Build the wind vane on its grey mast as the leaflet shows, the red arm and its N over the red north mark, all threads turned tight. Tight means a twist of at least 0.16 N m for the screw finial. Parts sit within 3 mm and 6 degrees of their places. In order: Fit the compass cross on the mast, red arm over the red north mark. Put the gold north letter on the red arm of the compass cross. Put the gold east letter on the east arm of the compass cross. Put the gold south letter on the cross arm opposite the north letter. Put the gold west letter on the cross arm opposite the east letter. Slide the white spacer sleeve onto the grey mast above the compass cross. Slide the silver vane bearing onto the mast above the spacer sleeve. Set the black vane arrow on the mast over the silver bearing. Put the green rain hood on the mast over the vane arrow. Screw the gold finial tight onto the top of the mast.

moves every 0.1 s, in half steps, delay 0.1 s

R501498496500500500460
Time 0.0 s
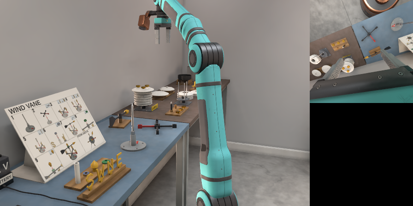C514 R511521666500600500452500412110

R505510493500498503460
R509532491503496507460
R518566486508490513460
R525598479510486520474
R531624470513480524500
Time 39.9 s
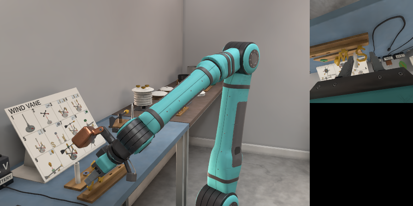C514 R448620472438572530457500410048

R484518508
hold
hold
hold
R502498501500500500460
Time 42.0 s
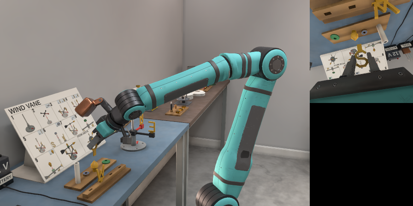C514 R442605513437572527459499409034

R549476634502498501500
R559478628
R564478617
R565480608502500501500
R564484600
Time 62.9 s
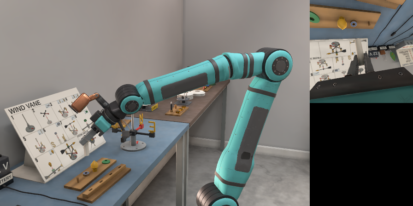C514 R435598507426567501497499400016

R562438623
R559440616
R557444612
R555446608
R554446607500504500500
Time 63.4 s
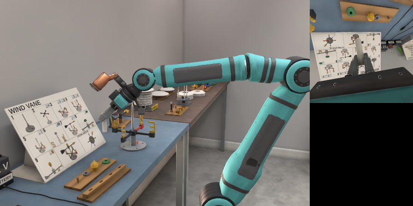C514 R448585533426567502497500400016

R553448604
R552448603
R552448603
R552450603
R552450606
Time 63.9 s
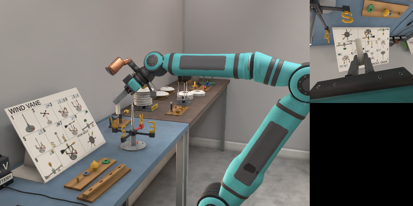C514 R459574555425566502496499400016

R550454605501502498500
R550464602
R540486585
R526510556501502498500
R513524527
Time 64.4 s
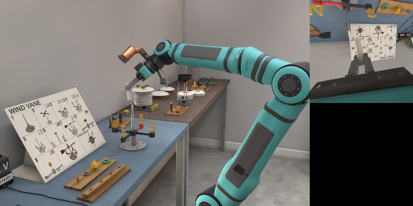C514 R469565576425566503496500400016

R504520508
R502510501
hold
hold
hold
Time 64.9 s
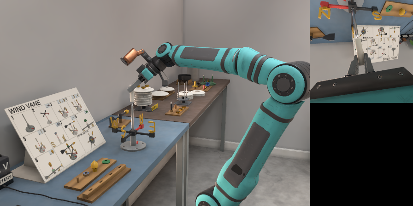C514 R471568580426567504495500400016

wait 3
R503508500
R503518500
R503526500
R501528498
R500536500
R500544500
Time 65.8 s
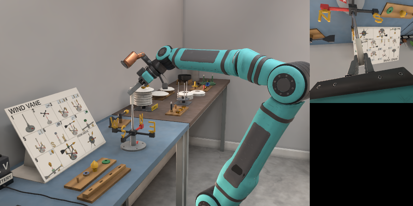C514 R471572579426567504495500400016

R502562501
R503578500
R503588500
R501592498
R501588498
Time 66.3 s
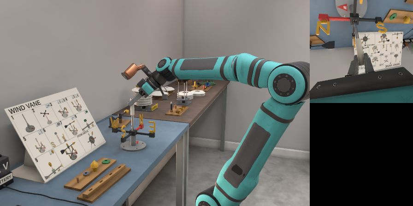C514 R471586580426567504495500400016

R503580500498500499500
R503562500
R503542500
R503522500
hold
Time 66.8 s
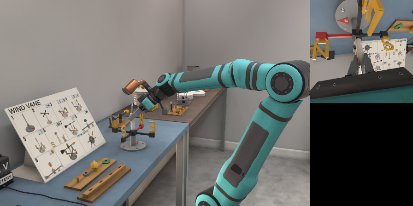C514 R471602580426567503495499400016

hold
hold
R501500498500500500532
hold
hold
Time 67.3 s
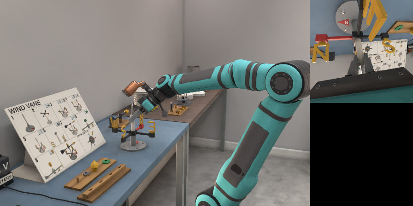C514 R471603580426567503495499400022

hold
R503496500
R514486500
R531470498
R555450495
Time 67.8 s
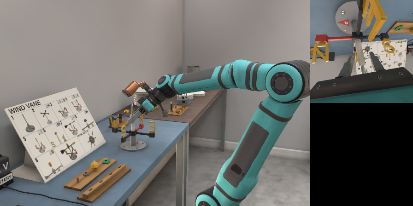C514 R471603579426567503495499400048

R573434488
R563444464500496493500
R534470428500490483500
R504498405499486474500
R488514400500486473500
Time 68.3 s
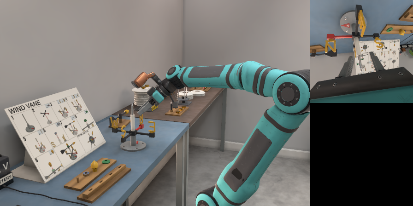C514 R482593574428569502497500400048

R479522406500486476500
R474524410500486476500
R471526413501486478500
R469524416501488478500
R466524417501488478500
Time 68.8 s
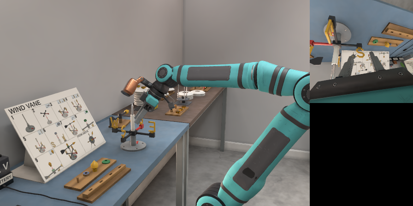C514 R479597554443582496507500400048

R459526417502488477500
R452528416503486475500
R447530416501484474500
R435532412504482471500
R421536407503482468500
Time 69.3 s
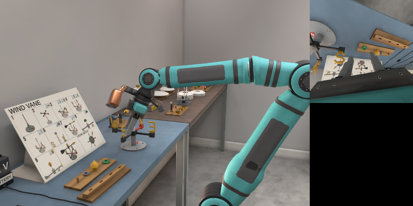C514 R471602538456590495515501401048

R405538405506480465500
R394540407506480465500
R389540411508480464500
R387540414510480465500
R400548426509482470500
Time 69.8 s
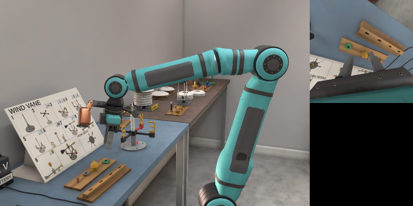C514 R451611517483598495529500404048

R420556440507486476500
R451554462503492485500
R477546481
R493528495
R502514501500500500500
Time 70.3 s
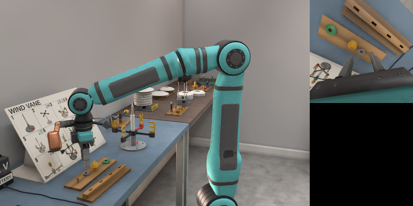C514 R435622505500600500538500408048

hold
hold
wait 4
R503496502
hold
hold
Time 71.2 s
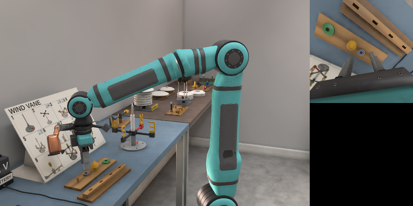C514 R435624506500600500538500408048

hold
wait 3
R503520500
R503540500
R503550500
R502542501
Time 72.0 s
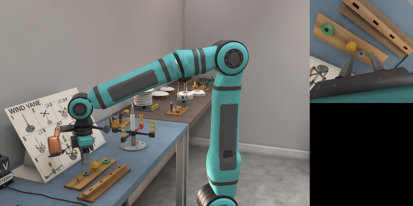C514 R435627506500600500538500408048

R502524501
R503512502
hold
hold
hold
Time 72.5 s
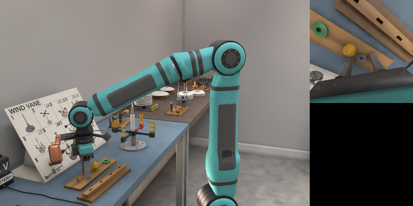C514 R435633506500600500538500408048

R503496500500500500460
R503496500500500500460
R503496500500498500460
R502498501499500502477
hold
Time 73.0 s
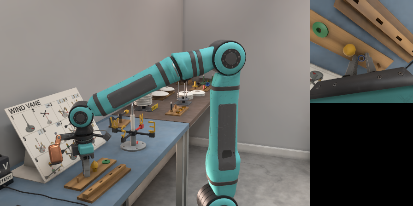C514 R435633506500600500538500408023

hold
R503484500
R502462501
R509436511500498500500
R518416530
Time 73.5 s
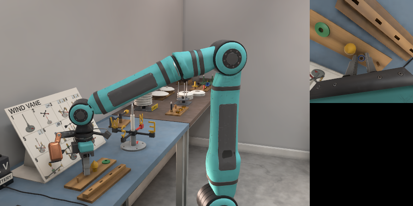C514 R435630506500600500538500408023

R534410559
R549412587500498500500
R561418607
R566422618503496500500
R567422619503496500500
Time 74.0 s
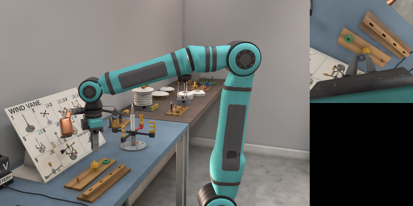C514 R443612521500600499540499408023

R566422618503496500500
R566422618501496498500
R564422620501496498500
R566422621503496500500
R566422621503496500500
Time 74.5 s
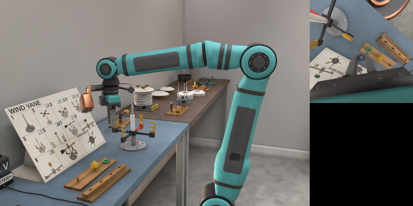C514 R457595547500600499542499409023

R567422619
R567422619501496498500
R562432613
R557450602501496498500
R543478577
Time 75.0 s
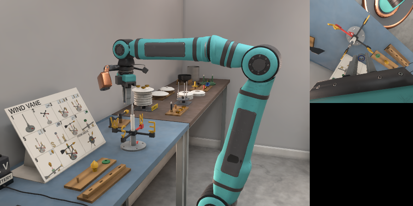C514 R470580572499600499545499411023

R526506546
R510520520
R502516504503500500500
hold
R501500498
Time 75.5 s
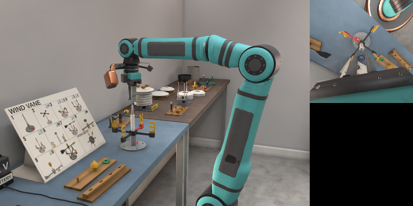C514 R474581580500600500546500411023

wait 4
R501500498
hold
hold
R501498498
hold
hold
hold
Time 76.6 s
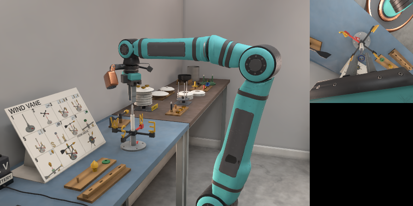C514 R474581580500600500546500411023

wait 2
R501506498
R502514497
R502522497
R504524498
R503530500
R503536500
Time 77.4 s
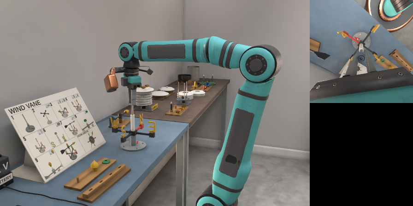C514 R474585579500600500546500411023

R501546498
R501552498
R501546498
R501534498
R501518498
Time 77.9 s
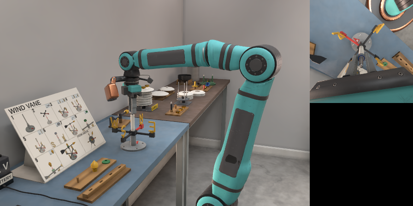C514 R474595579500600500546500411023

hold
hold
hold
R503498500500500500523
hold
hold
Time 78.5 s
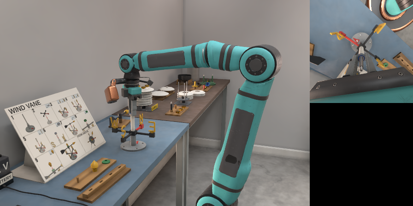C514 R474597579500600500546500411023

R501498498
R501484498
R501460498
R501428498
R500398500
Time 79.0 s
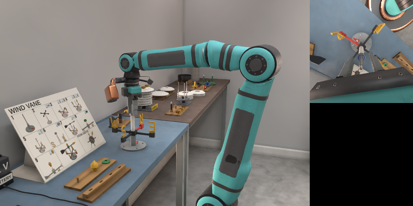C514 R474595579500600500546500411046

R498402520497508505500
R489430556491524516500
R481480595487540528500
R474524622486552537500
R473552633487558542500
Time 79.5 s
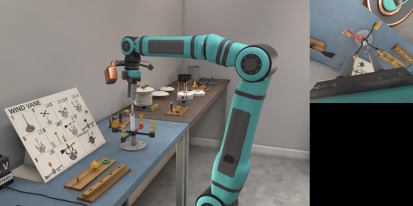C514 R472579587492600496536499407046

R473564641490560545500
R473566645495560545500
R473566648499560546500
R475566649505560545500
R475566649509562546500
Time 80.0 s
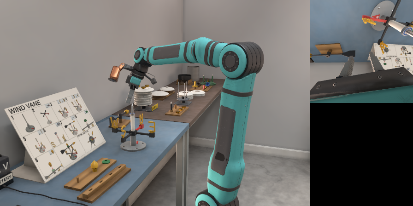C514 R465591616460592499494496400046

R476566650513562547500
R478566651517562544500
R478564644519556538500
R472562625518546530500
R471556592514532522500
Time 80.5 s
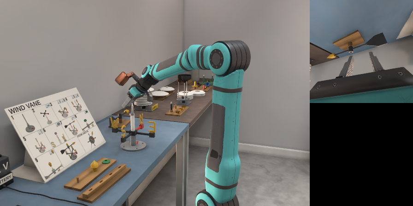C514 R459605648438574528454494412046

R471544558509518511500
R479528529
R487512511
R496504502
R500500497
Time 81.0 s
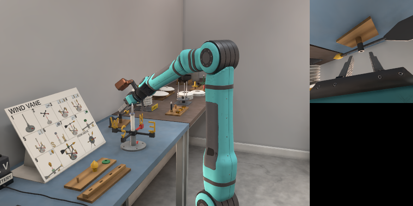C514 R454614662437566541442494419046

hold
hold
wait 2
R501496496
hold
hold
